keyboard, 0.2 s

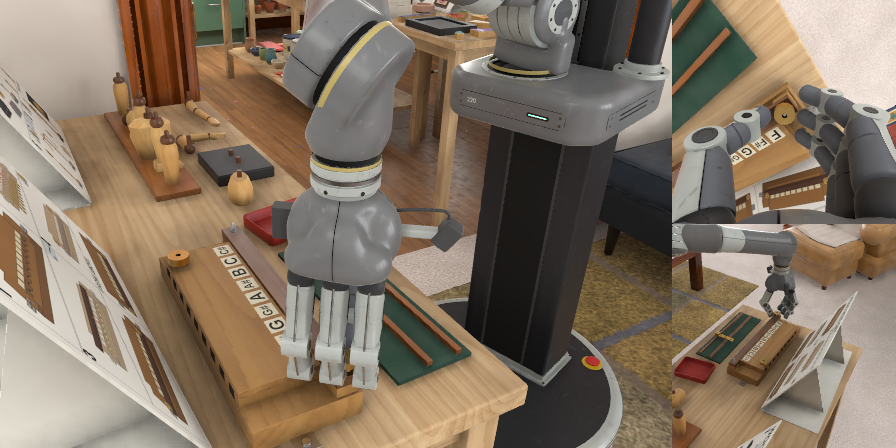R 11 396 474, 0 100 0, -18 0 -98, 31, tips 0 -28 176, 30 25 178, 0 26 178, -30 26 178. Camera 476, 1 48 88, 100 -1 0

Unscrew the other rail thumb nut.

> e21
